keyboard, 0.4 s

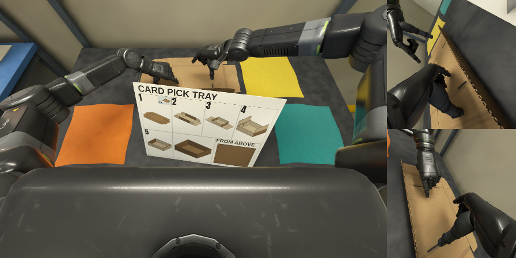R 42 482 500, -13 98 12, -73 -17 66, 72, tips 15 -12 123, 16 106 124, 6 43 74, -10 41 66, -21 39 60. L -132 559 491, 0 94 33, -100 2 -3, 64, tips 13 9 122, 15 -97 126, 6 -44 75, -10 -40 66, -22 -39 60. Base. Head 0 66. Camera 574, 0 92 39, 100 0 0

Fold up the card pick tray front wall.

L> d1 r1 s22 e1 x3 index 1 0 1
